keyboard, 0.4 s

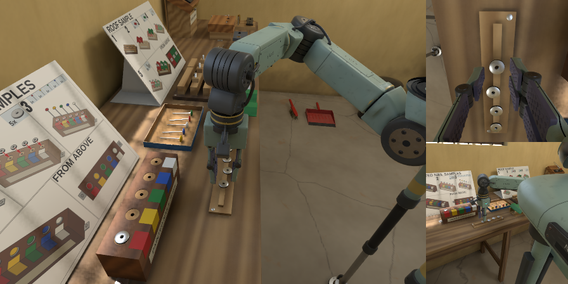R 30 423 419, 0 100 0, -99 0 12, 33. Base. Camera 479, 1 62 78, 100 -1 0

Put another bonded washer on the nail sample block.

> f11
